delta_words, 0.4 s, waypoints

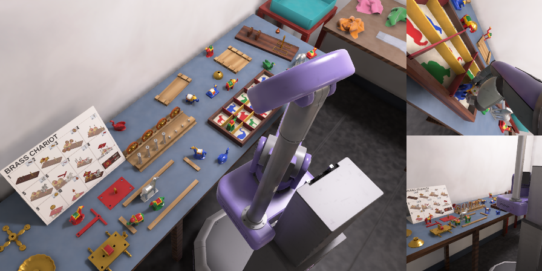R 495 1349 1258, 21 93 31, -77 -3 64, 17, tips 16 31 122, 24 62 123, 7 62 123, -8 29 72, -16 29 63. Base. Camera 1405, 4 82 57, 100 -5 0

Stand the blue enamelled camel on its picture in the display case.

R right 0 open 4t500498500i500501500m500502500r501500500l501501500 B500500500
